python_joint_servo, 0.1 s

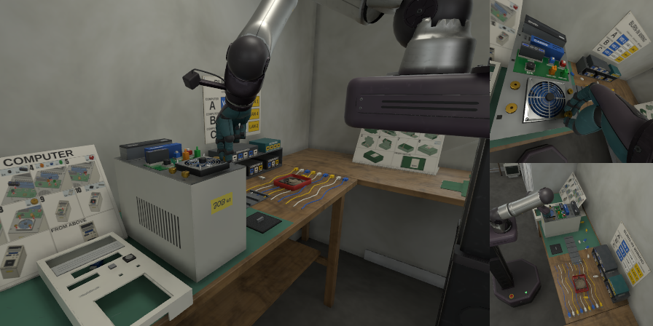R joints 9 64 58 124 73 -79 -32, 409 170 272, 0 1 -100, 85 -53 -1, 8, tips 14 34 124, 23 56 126, 6 56 125, -10 43 56, -22 42 51. Torso joints 893. Base. Camera -26 614 422, 63 -74 -26, -76 -65 0
arm.servo_j([0.155, 1.111, 1.017, 2.157, 1.269, -1.384, -0.566])
arm.gripper.move(0.008)
arm.move_thumb(0.014, 0.034, 0.124)
arm.move_index(0.023, 0.056, 0.126)
arm.move_middle(0.006, 0.056, 0.125)
arm.move_ring(-0.010, 0.043, 0.056)
arm.move_little(-0.022, 0.042, 0.051)
torso.move(0.893)
base.move(0.000, 0.000, 0.000)

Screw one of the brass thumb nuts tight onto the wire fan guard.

arm.servo_j([0.053, 1.207, 1.053, 1.895, 1.665, -1.624, -0.182])
arm.gripper.move(0.000)
arm.move_thumb(0.017, 0.048, 0.120)
arm.move_index(0.022, 0.050, 0.123)
arm.move_middle(0.005, 0.051, 0.123)
arm.move_ring(-0.010, 0.044, 0.056)
torso.move(0.894)
